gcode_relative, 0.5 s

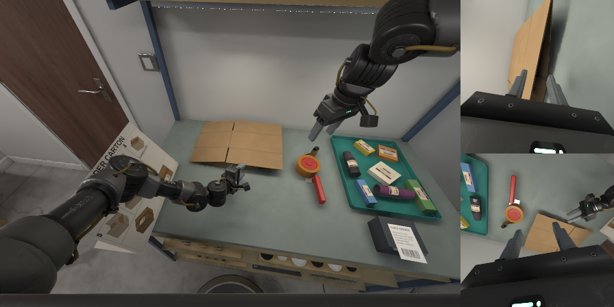R 522 -278 1217, 10 5 -99, -42 91 0, 60. L 598 -57 918, 77 -50 -39, -42 7 -91, 41. Base. Head 0 49. Camera 128 -1 1583, 65 0 -76, 0 -100 0

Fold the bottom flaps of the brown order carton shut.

T1 G91 G1 X0.1 Y-0.4 Z-0.2
T2 G91 G1 X28.2 Y-4.8 Z-9.3
